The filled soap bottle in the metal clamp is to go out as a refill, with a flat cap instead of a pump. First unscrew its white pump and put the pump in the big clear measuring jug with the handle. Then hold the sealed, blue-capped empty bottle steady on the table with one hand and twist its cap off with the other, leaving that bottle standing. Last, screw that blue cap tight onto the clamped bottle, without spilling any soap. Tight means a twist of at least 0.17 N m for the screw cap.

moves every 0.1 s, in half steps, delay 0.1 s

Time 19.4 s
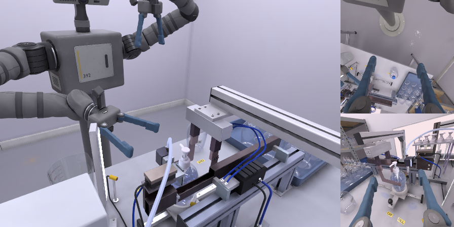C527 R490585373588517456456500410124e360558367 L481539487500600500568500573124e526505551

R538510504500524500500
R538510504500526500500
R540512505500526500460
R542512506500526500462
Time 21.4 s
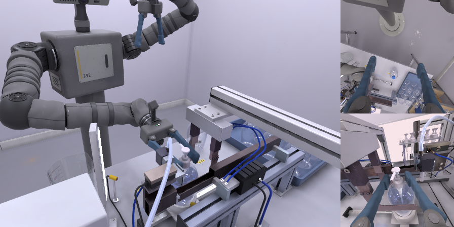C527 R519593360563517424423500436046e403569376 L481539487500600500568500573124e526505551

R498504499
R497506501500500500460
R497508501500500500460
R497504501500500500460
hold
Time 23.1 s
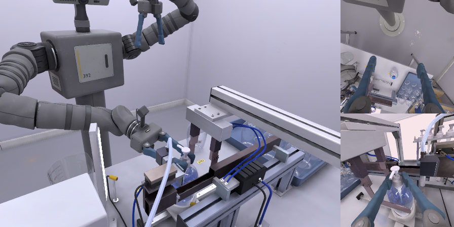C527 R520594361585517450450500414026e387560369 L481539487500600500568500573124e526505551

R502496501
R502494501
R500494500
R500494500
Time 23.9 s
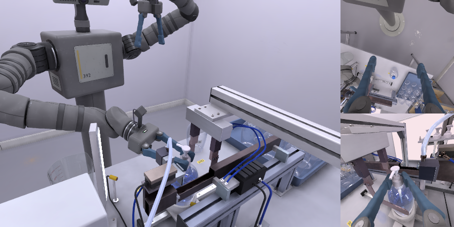C527 R520593361587517455454500411026e385559369 L481539487500600500568500573124e526505551

R499474497500520500500
R499458497500528500500
R498444499500528500500
R497422498500522500500
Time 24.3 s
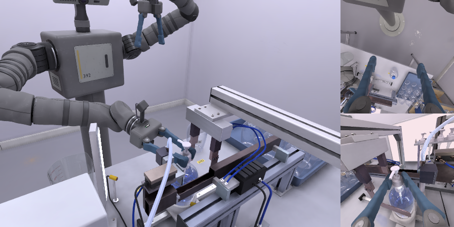C527 R520589360582517446445500416026e388558369 L481539487500600500568500573124e526505551

R500398500
R500378500e502430501
R501370498e496422502
R500378500
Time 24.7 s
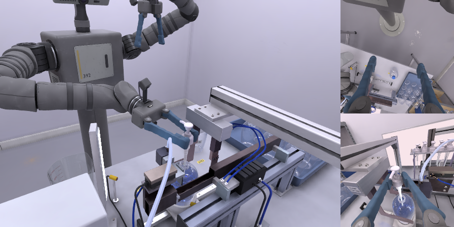C527 R520570360578517440439500421026e391548370 L481539487500600500568500573124e526505551

R496394502
R480416518500498500500
R459438535500496500500
R428466550501492503500
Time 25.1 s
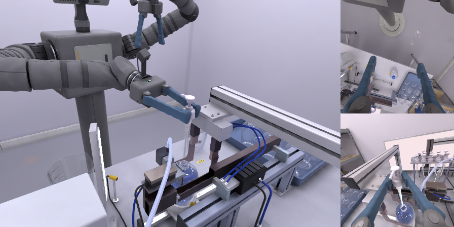C527 R517554362579517441440500420026e388540370 L481539487500600500568500573124e526505551

R400490551502488504500
R379508532504484505500
R368520510506482509500
R364526495508480510500e326504496
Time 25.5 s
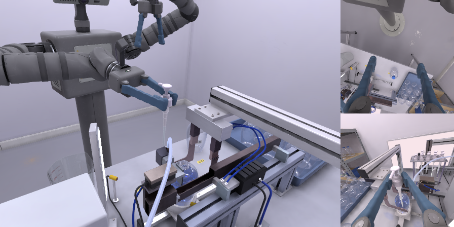C527 R500554369582520447446500416026e370539367 L481539487499600500568501573124e526505551

R361528488507478512500
R361528488507478512500
R360530485507478512500
R360532485507478512500
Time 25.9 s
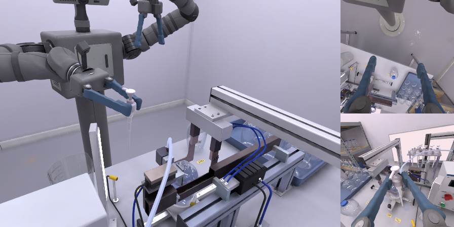C527 R477558367586527458456500410026e341542370 L481539487499600500568501573124e526505551

R362532486507478512500
R364534488505478513500
R370532489505478511500
R389530490503482509500
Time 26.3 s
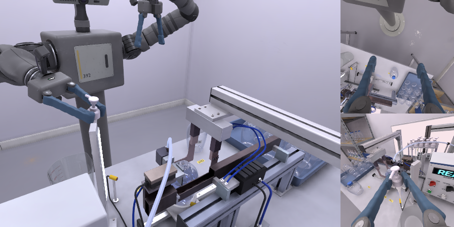C527 R455564365589534469467499406026e314549382 L481539487499600500568501573124e526505551

R412524491503486507500
R446516495
hold
R491504499502498501500
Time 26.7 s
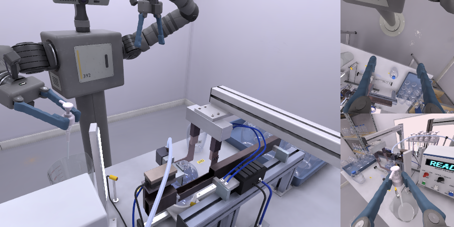C527 R444567364589537475473500404026e303554390 L481539487499600500568500573124e526505551

hold
hold
hold
hold
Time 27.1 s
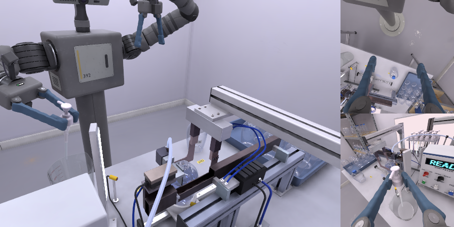C527 R443567364589537475473500404026e303554390 L481539487500600500568500573124e526505551

hold
hold
hold
hold
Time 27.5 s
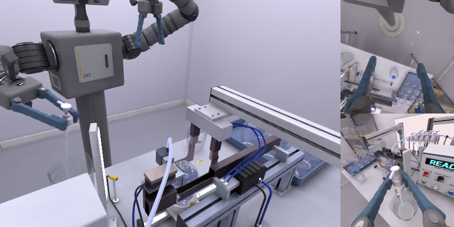C527 R443567364589537475473500404026e303554390 L481539487500600500568500573124e526505551

hold
R507522493
R511546488501500503500
R512580486502500508500
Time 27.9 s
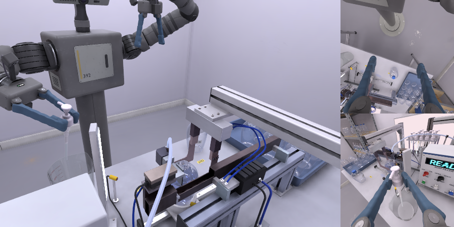C527 R444570363589538475473500404026e303554390 L481539487500600500568500573124e526505551

R506602492503500514500
R502620497505500518500
R500626500507500519500
R499620502505500518500
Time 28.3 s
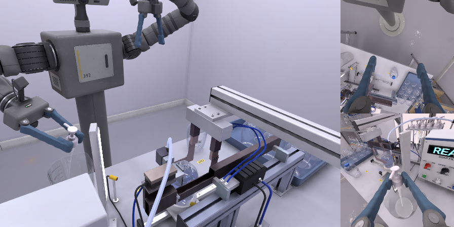C527 R445587362586545476473500404026e306554387 L481539487500600500568500573124e526505551

R497606501503500517500
R497586501
R499568502502500508500
R499554502
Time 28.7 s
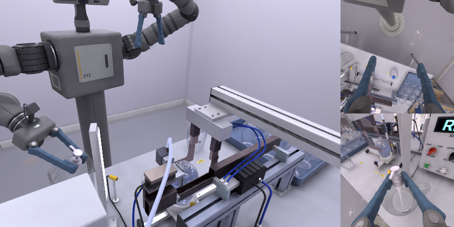C527 R445603362582552477474500404026e309554385 L481539487500600500568500573124e526505551

R499546502
R500530500
R500516500
hold
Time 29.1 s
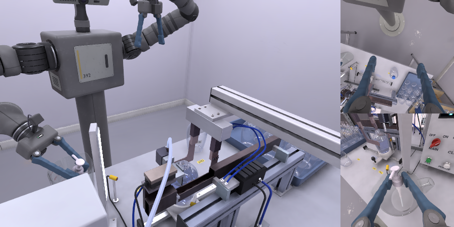C527 R445609362582553477473500404026e311555384 L481539487500600500568500573124e526505551

hold
hold
hold
hold
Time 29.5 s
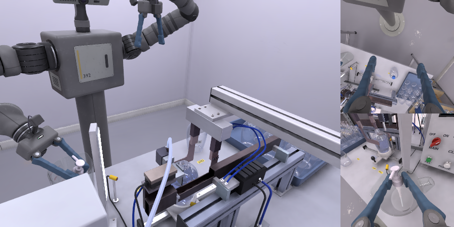C527 R445609362582553477473500404026e311555384 L481539487500600500568500573124e526505551

hold
hold
R500500500500500500516
hold
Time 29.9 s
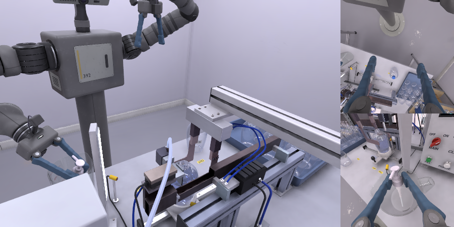C527 R445609362582553477473500404026e310555384 L481539487500600500568500573124e526505551

hold
hold
hold
hold
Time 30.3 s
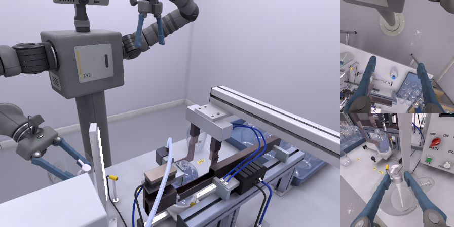C527 R445609362582553477473500404042e310555384 L481539487500600500568500573124e526505551

R492488502
R477468506
R459442511
R441418516e432510558
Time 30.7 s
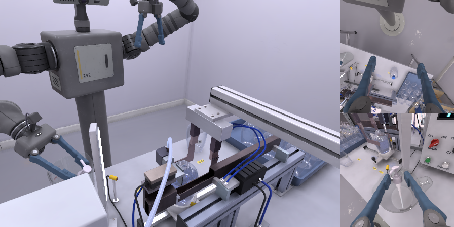C527 R442605362582553477473500404042e307554387 L481539487500600500568500573124e526505551

R447406529501496498500e436514558
R469406546499492497500
R511426563501486496540
R556456574499480494540
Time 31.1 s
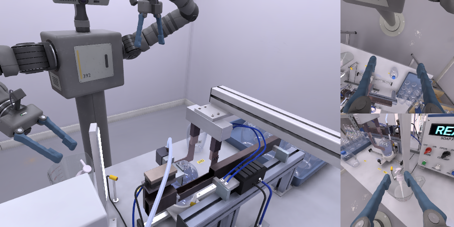C527 R436590369583552479476500403042e299556394 L481539487499600500568500573124e526505551

R589482579500478493540 L510508492500496500460
R607500584498476492540 L526522479500490500460
R610510587500478490540 L548540460500480500460
R609516588500478490540 L569556445500472500500
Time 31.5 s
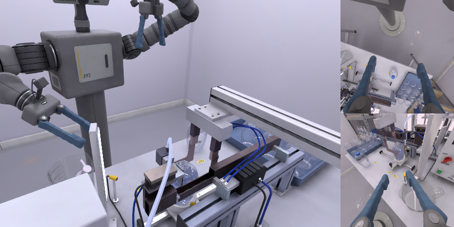C527 R451588381587548490488500401080e311552384 L485542485499600500565500576113e527506550

R607522589500480490540e616486431 L581566434500466500460
R604528589500480490540 L589572430498462499472
R604532589501482491540 L590574428498462499500
R602536588501482491533 L590576428499462497500
